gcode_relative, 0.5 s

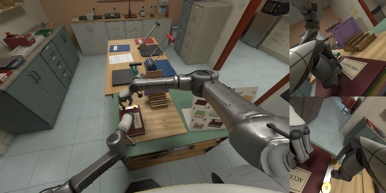R 638 35 968, 0 0 -100, 7 100 0, 20, tips 14 26 134, 16 76 136, 7 47 80, -11 44 71. L 534 -3 931, 52 -24 -82, -75 33 -57, 0, tips 22 -48 87, 19 -52 135, 7 -47 80, -11 -43 71. Base. Head -10 48. Camera 134 -13 1603, 66 -12 -75, -17 -98 0

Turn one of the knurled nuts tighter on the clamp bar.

T1 G91 G1 X0.8 Y-49.1 Z1.3 A0.0 B-0.2 C15.5 S20.1
